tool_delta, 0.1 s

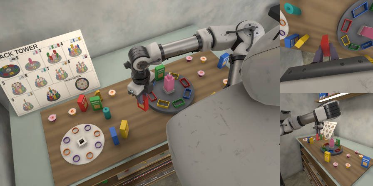R -28 712 531, 0 100 -1, 62 0 78, 21. Base. Camera 862, -4 78 62, 100 6 0

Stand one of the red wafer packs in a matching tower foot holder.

R512547512500500526495
